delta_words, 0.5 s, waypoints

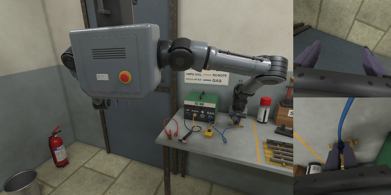R 546 566 990, 19 91 37, -89 0 46, 13. L -239 556 1352, 0 100 0, -96 0 29, 94. Base. Camera 1379, -2 34 94, 100 6 0

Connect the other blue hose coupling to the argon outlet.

R right 4 up 1 away 8 close 13 L right 0 B500500499
